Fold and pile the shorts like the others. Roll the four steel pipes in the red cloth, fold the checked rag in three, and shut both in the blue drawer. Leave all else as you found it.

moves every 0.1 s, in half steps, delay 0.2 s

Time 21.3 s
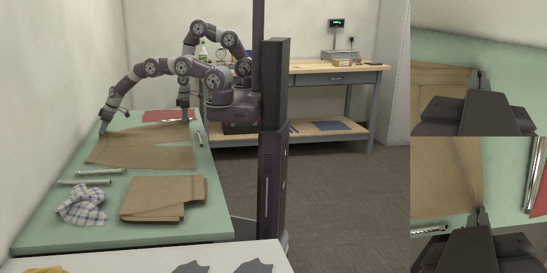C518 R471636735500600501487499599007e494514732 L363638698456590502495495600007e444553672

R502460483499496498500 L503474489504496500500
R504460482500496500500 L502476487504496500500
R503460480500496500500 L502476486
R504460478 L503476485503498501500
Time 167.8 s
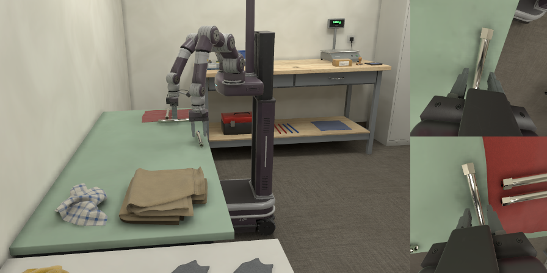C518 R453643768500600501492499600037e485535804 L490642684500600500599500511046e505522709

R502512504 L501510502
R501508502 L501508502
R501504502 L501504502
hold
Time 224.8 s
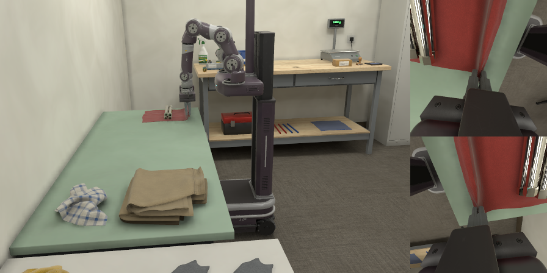C518 R468640837500600500400500491003e483514842 L471639780500600500600500509008e487515776

R484474499 L483474498
R481474499 L481476499
R480476497 L481476499
R478476498 L478476498
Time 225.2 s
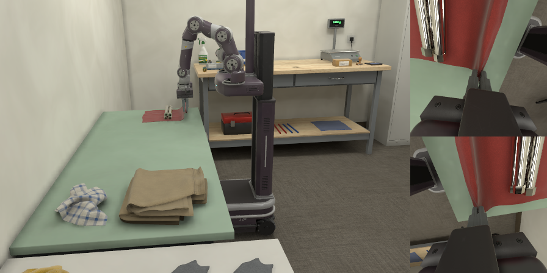C518 R465634837500600500400500491003e485510843 L467634779500600500600500509008e489511775

R478478498 L478478498
R478480498 L477480499
R476480497 L476482497
R474480498 L473482496
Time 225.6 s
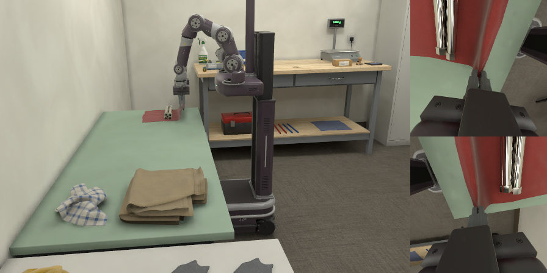C518 R460629837500600500400500491003e487508844 L462629779500600500600500509008e490508774

R471480497 L473480496
R471482497501500502500 L474482498
R471484497 L471484497
R474486498 L471490497
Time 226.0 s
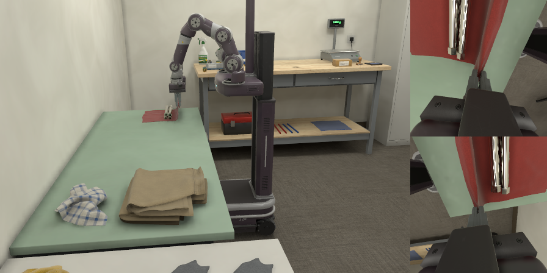C518 R454625836500600500400500491003e487507845 L456625778500600500600500509008e490507773

R474490498 L472494499
R474496498 L474496498
R474500498 L476500497
R476502497 L476502497
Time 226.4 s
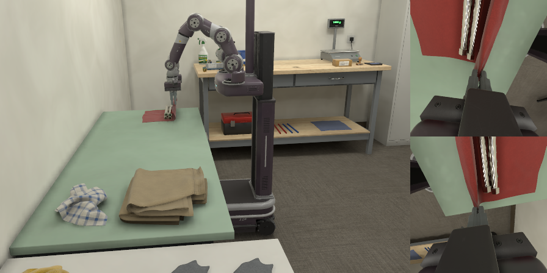C518 R448623836500600500400500491003e485507845 L450622778500600500600500509008e488508772

R476502497 L476502497
R477504499 L476502497
R477504499 L478504498
R478504498 L478506498
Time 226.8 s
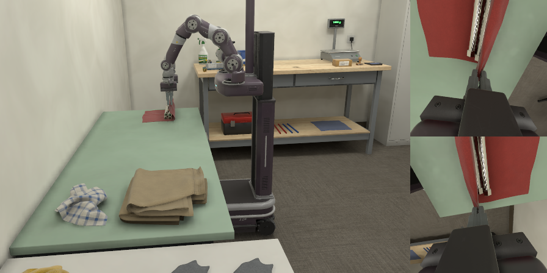C518 R442623835500600501400500491003e482510845 L444623777500600500600500509008e485511772

R480504497 L481506499
R481510499 L481508499
R481514499 L481514499
R481516499 L480518497
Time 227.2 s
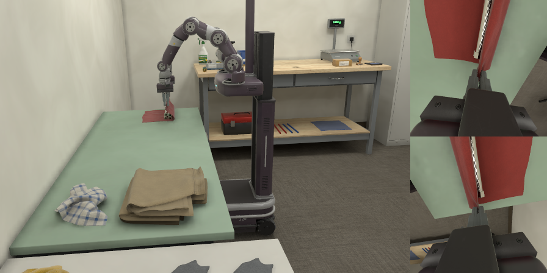C518 R437624834500600500400500491003e479512845 L439624777501600500600499509008e482513772

R481518499 L481518499
R487516498 L486516498
R492510497 L493510499
L497504499
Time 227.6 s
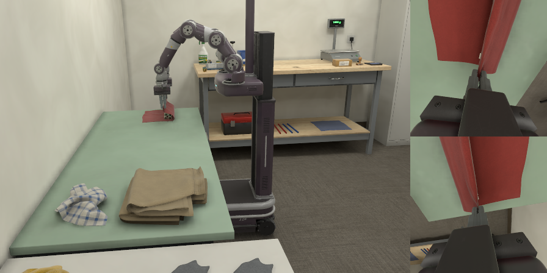C518 R433628834500600500400500491003e475517844 L435628777501600500600499509008e478518771

hold
R503498501
hold
hold
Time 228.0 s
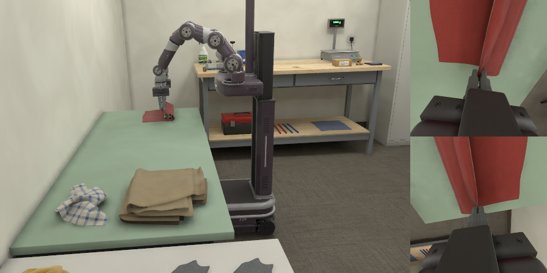C518 R431630834500600500400500491003e474518844 L433630776500600500600500509008e477519771

R498502501 L500502500
R496506500 L497506499
R493510499 L493510499
R492512497 L490512498
R490514498 L490514498
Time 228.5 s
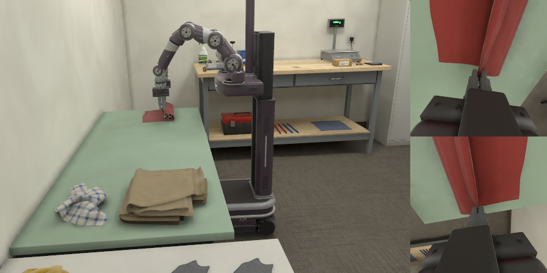C518 R431631834500600500400500491003e473519844 L433630776500600500600500509008e477520771

R493514499 L493514499
R496512500 L496512500
R497510499 L497510499
R497510499 L497510499
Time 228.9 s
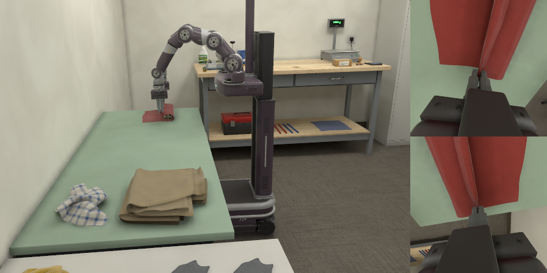C518 R428634834500600500400500491003e471522843 L430634776501600500600500509008e474523771

R498510501 L497510499
R498508501 L498508501
R497506499500500500510 L498506501500500500505
R497504499500500500507 L497504499
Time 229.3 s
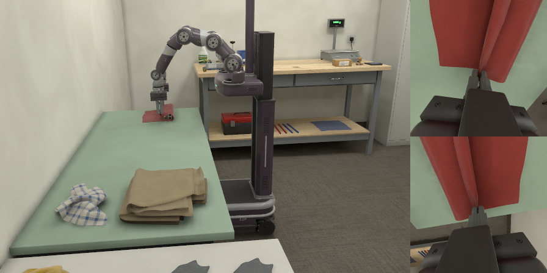C518 R427637834500600500400500491003e470525843 L429636776500600500600500509008e473526771

R496502500500500500514 L497502499500500500505
R496502500 L496502500
R495502498500500500509 L493502499500500500510
R493500499 L493502499
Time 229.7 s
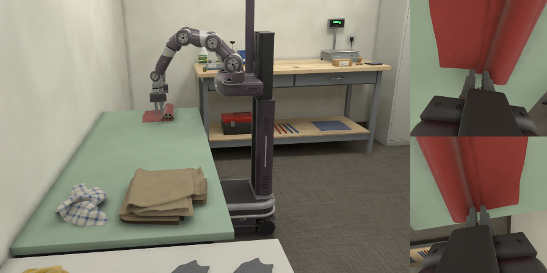C518 R426638834500600500400500491019e469526843 L428638776501600500600499509018e472527771

R491500500 L493502499
R490502498 L490502498
R488504499498500501503 L488502499501500502503
R486504498 L487504498
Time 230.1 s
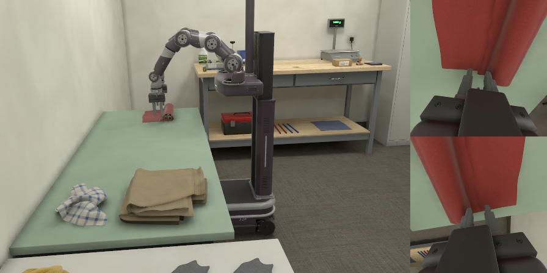C518 R424638833500600500400500491028e468528843 L426638776501600500600499509028e471529771

R486504498 L486504498
R486504498 L484504499
R484504499501500502503 L483504498500500500503
R483504498 L483504498
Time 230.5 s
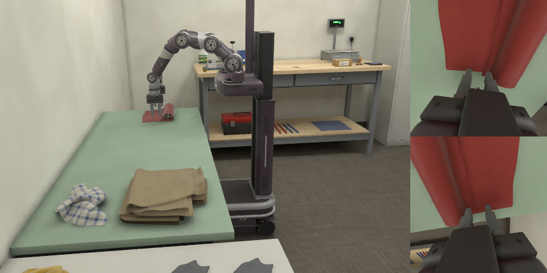C518 R421640833500600500400500491031e466530843 L423639775500600500600500509031e470531771

R483500498 L483502498
R483498498 L483498498
R481494499 L481494499
R481492499 L481492499
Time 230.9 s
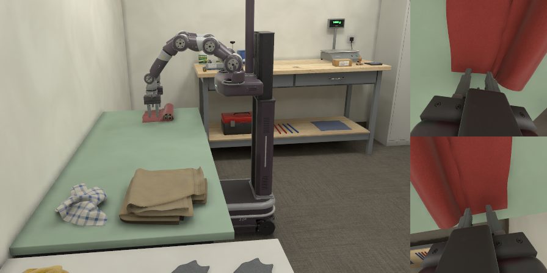C518 R417641833500600500400500491034e465533843 L419641775501600500600499509034e468534771

R481488499 L480490497
R481488499 L480488497
R481488499 L481488499
R481486499 L479486499
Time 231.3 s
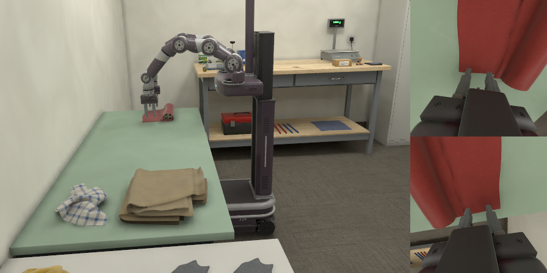C518 R413639832500600500400500491034e463535843 L415639775501600500600499509034e466537770

R484488499 L481490499
R486490498 L486492498
R487494498 L488494499
R488502499 L491500500
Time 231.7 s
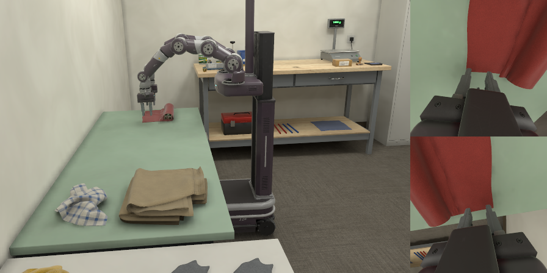C518 R408637832500600500400500491034e462537843 L410637774501600500600499509034e465539770

R489508501 L492506502
R491514505 L494514505
R492518506 L497518506
R496516505 L498516505
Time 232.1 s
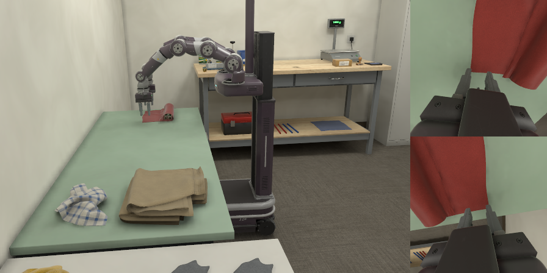C518 R405638832500600500400500491034e461540843 L407637774501600500600499509034e464541770

R497510504 L497510504
R499504503
L503500501
R502498499
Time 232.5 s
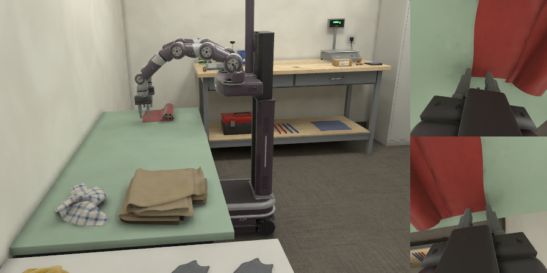C518 R404641833500600500400500491034e460543844 L406641775501600500600499509034e463545771

hold
hold
R502502499 L504502498
R502506499 L504506498
R502510499 L506510499
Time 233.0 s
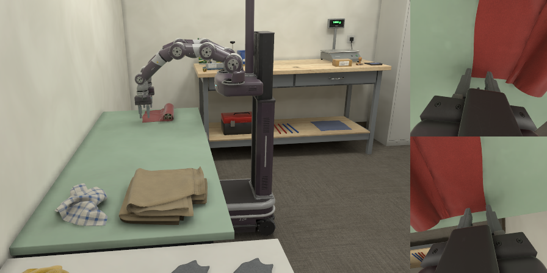C518 R403642833500600500400500491034e460544844 L406641776500600500600500509034e463545771

R502514499500500500497 L506510499500500500497
R502516499499500498497 L506510499
R501514497 L504510498
R502510499 L504510498
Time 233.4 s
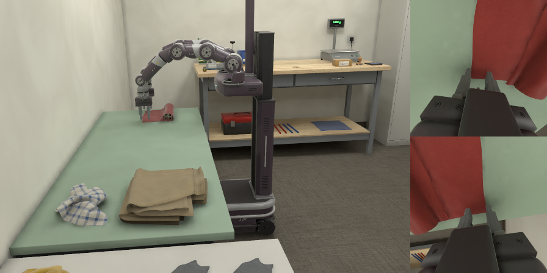C518 R403644833500600500400500491031e459546843 L407643775501600500600499509033e463546770

R504508500 L503508501
R503504501 L503506501
R502504499 L503504501
R502504499 L502504499
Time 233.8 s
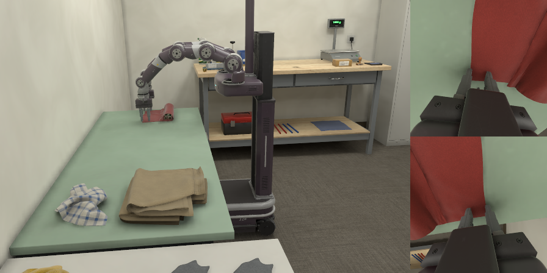C518 R403647832500600500400500491031e458549843 L407646775501600500600499509031e463548770

R503504501 L502504499
hold
R500502500 L503506501
hold
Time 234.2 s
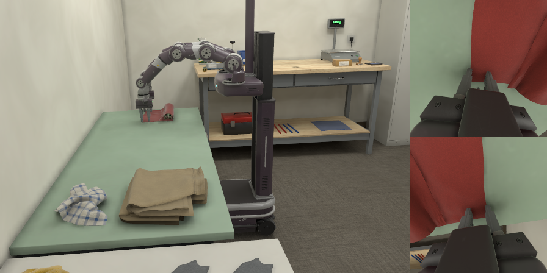C518 R403648832500600500400500491031e458550843 L407647775500600500600500509031e462548770

hold
hold
R502502499
R502504499
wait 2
R504504500500500500495 L506506499500500500495
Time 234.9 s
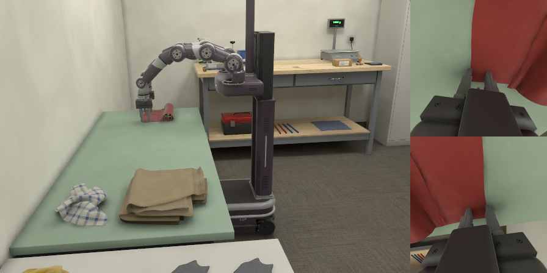C518 R403648832500600500400500491031e458550843 L407647775500600500600500509031e462549770

R507504501500500500490 L509506500500500500490
R509504500 L512506501
R510504502500500500494 L512506501499500498494
R510504502 L512506501
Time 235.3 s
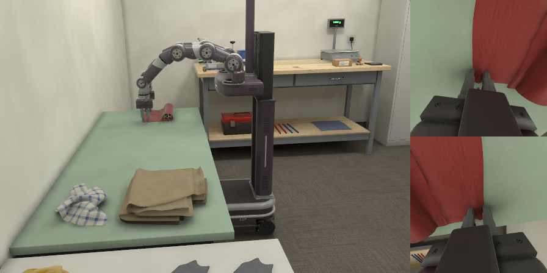C518 R404648832500600500400500491021e458550843 L407647775499600500600501509021e463548770

R510504502500500500495 L512506501499500498495
R510504502 L513506500
R510504502500500500497 L512506501501500497497
R512504501 L512506501
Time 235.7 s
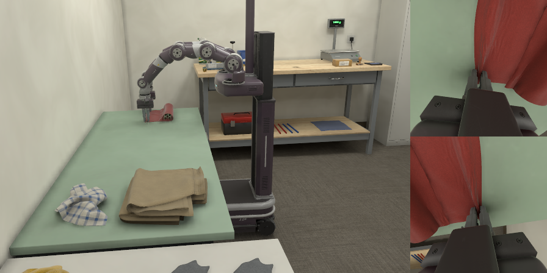C518 R405648832500600500400500491010e459549843 L409647775499600499600501509011e463547771

R512504501 L512506501
hold
hold
L506506499
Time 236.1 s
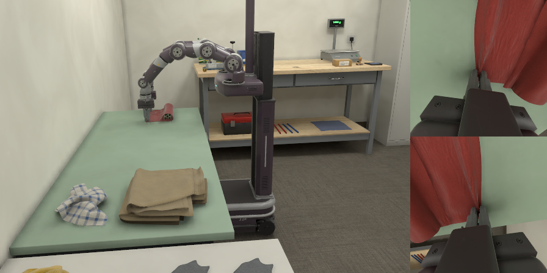C518 R406648833500600500400500491008e459547843 L410647775500600500600500509008e463546771

hold
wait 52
R505500502 L507502501
R508496503 L509498500
R510486502 L509490500
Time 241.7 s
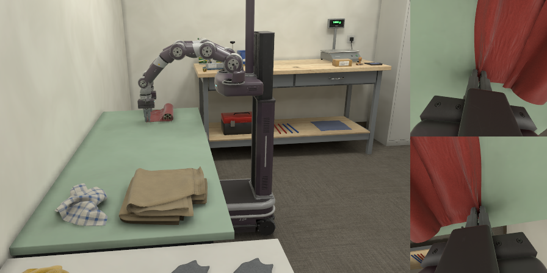C518 R406648833500600500400500491008e459547843 L410647775500600500600500509008e463546771

R510476502 L512480501
R512470501 L513474500
R514470502 L513474500
R514470502 L513474502
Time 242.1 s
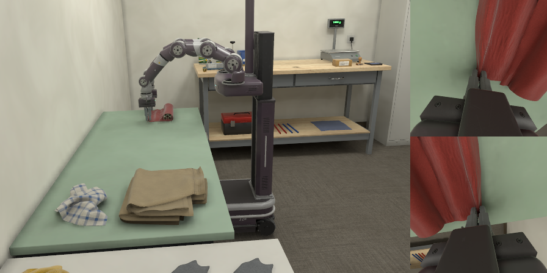C518 R408645833500600500400500491008e460544843 L412644775500600500600500509008e464543771

R514472502 L513476502
R516474501 L514476502
R519476501 L516476501
R520474503 L517476502
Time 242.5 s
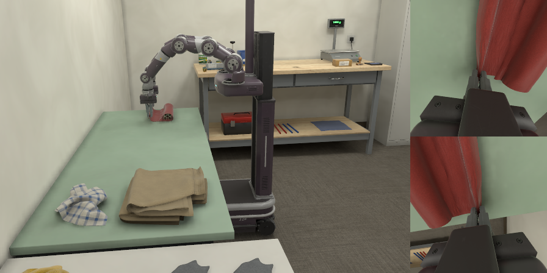C518 R411639833500600500400500491008e462537843 L414639776500600500600500509008e466537771

R522474502 L520478503
R524476503 L522478502
R524478503 L522478502
R524478503 L522480502
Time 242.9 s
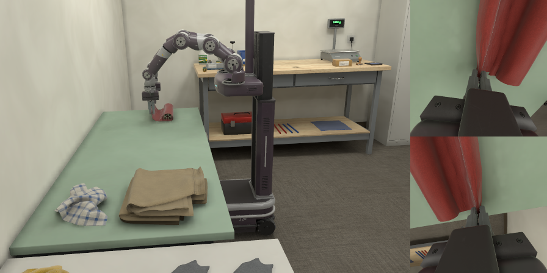C518 R415634833500600500400500491008e465531844 L418634776500600500600500509008e469532771

R524480503 L524482503
R527482504 L524482503
R529484503 L526484502
R530484502 L529486503
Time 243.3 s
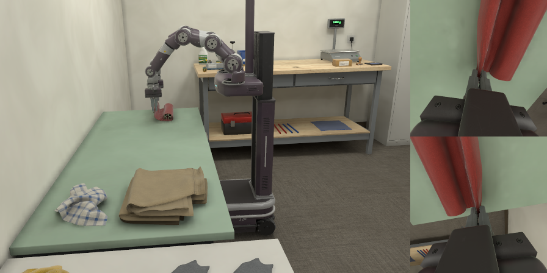C518 R420630834500600500400500491008e469525844 L423630776500600500600500509008e472526771

R533484503 L529486503
R531486504 L527486504
R527488504 L526488502
R522492502 L521492501
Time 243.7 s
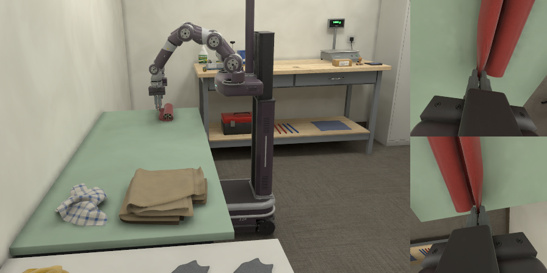C518 R426627834500600500400500491008e473519845 L428628777500600500600500509008e475521771

R516494501 L514494502
hold
R503496501
hold
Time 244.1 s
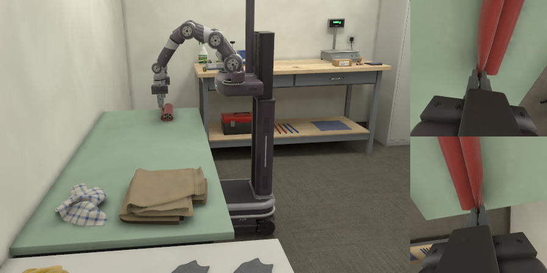C518 R430625835500600500400500491008e475516845 L432626777500600500600500509008e478518772

hold
R507500501 L504498500
R512502501 L509500500
R517502502 L516502501
R522502504 L522502502
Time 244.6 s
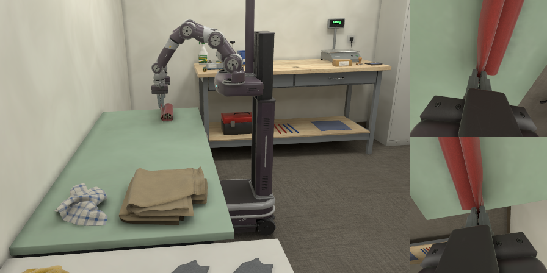C518 R430625835500600500400500491008e475516845 L432626777501600500600499509008e478518772

R527504504 L524502503
R529506503 L524502503
R526506502 L522504502
R522506502 L519504501
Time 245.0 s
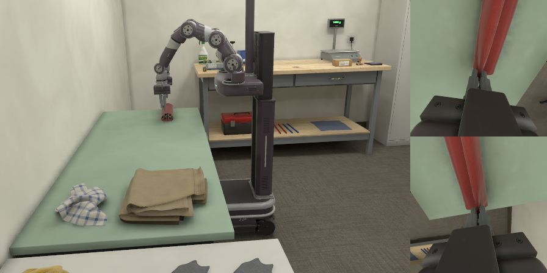C518 R434627835500600500400500491008e477515845 L435627778500600500600500509008e480517772

R522508502 L519506501
R517508502 L517506502
R516510501 L517506502
R516512501 L514508502
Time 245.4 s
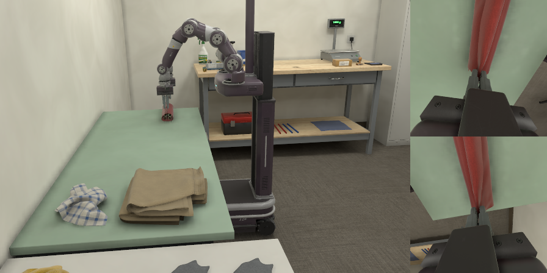C518 R439628836500600500400500491008e478514845 L439628778500600500600500509008e481516772

R514512502 L514508502
R513510502 L513508500
R510506502 L509506500
R507504501 L505502502
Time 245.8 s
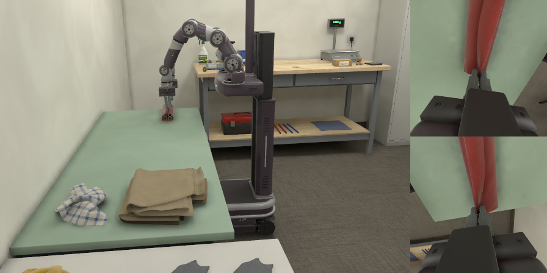C518 R442631836500600500400500491008e478515845 L442630778501600500600499509008e481516773

L505500502
hold
hold
L500498500
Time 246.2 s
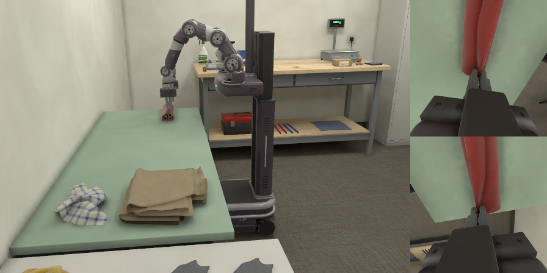C518 R443632836500600500400500491008e478515844 L444632778501600500600499509008e481517773

R503498501500500500505 L500498500500500500505
L503498501
R505500502500500500506 L507498501500500500506
R510500502 L510500502
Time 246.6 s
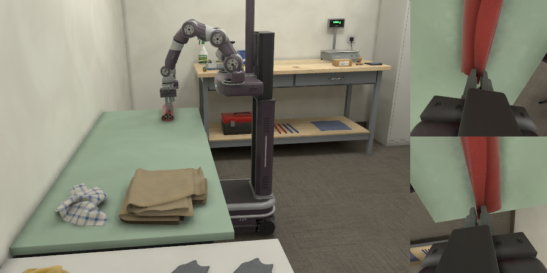C518 R443632836500600500400500491013e478515844 L444632778501600500600499509013e481517773

R512500501500500500509 L512500501501500502509
R513500500 L513500500
R514500502 L514500502
R514500502 L514502502
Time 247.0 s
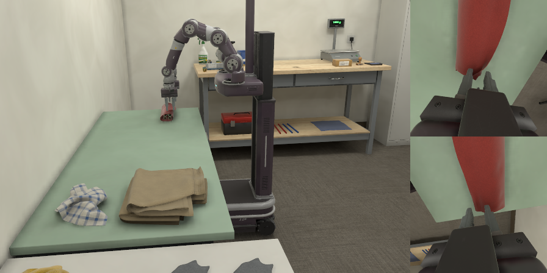C518 R445633836500600500400500491028e479515844 L445632779500600500600500509028e482516773

R514500502 L516500501
R516500501 L519500501
R519502501 L520500503
R520502503 L520502503
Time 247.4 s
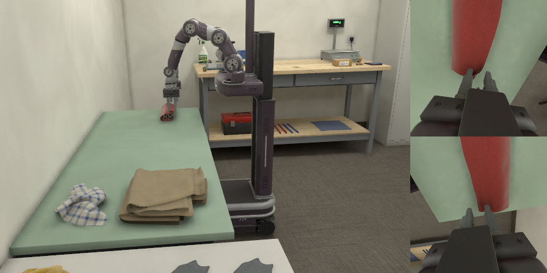C518 R448633836500600500400500491028e479514844 L448632779500600500600500509028e483515773

R517502502 L519502501
R516502501 L519502501
R513502500 L517502502
R510506502 L513506502
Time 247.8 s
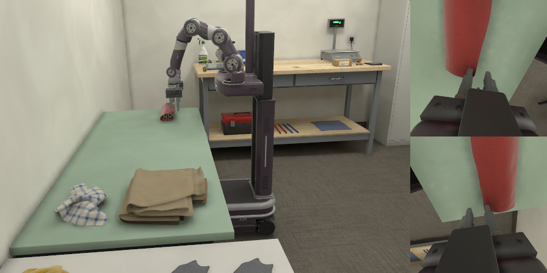C518 R451634837500600500400500491028e481514844 L452633779500600500600500509028e484515774

R508510503 L510510502
R507516501 L509514500
R507520501 L509518500
R507520501 L507518501
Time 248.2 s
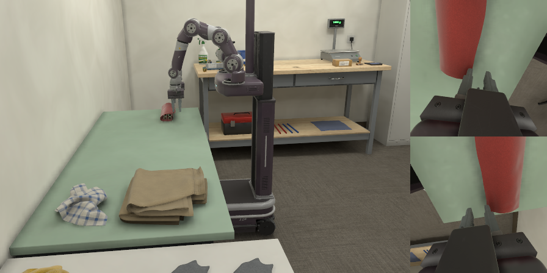C518 R453636837500600500400500491028e480514844 L455635780500600500600500509028e484515774

R507518501 L507516501
R506514499 L507512501
R507508501500500500503 L510510502498500501503
R510504502 L512504501
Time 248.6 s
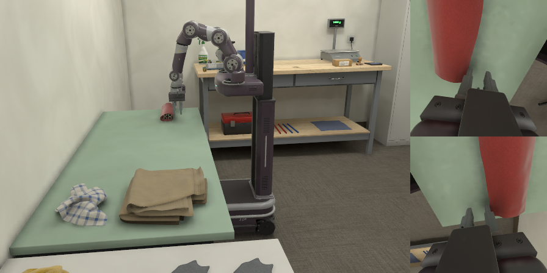C518 R454640837500600500400500491028e478517843 L456639780500600500600500509028e483518775

R512500501498500501503 L514500502500500500505
R514498502 L516498501
R517496502500500500503 L516498501500500500503
R519498501 L517496502
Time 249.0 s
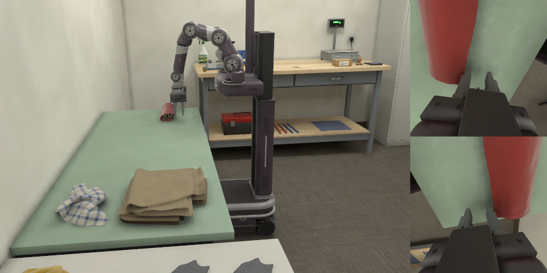C518 R456641837500600500400500491034e478518843 L458640780500600500600500509034e483518775

R516498501500500500503 L517496502500500500503
R514498502 L514496502
R513496502500500500504 L512496501500500500503
R510490502 L510492502
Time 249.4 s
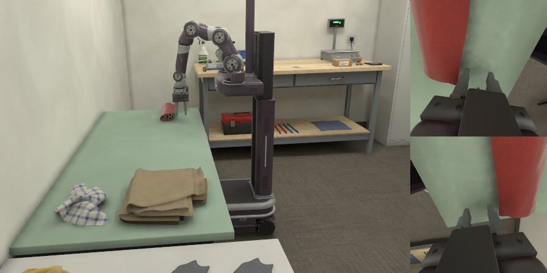C518 R459641838500600500400500491040e479517843 L461640780500600500600500509040e484517776

R509484500500500500503 L509486500500500500504
R509476500 L509476500
R507470501500500500503 L507468501500500500503
R507464501 L505462502
